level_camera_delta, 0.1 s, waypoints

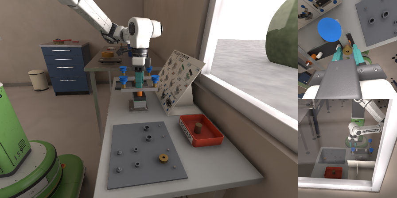R -35 229 606, 0 100 1, -7 1 -100, 36. Base. Camera 395, 2 45 89, 100 -3 0

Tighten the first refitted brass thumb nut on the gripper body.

R500500500500423500500 B500500500
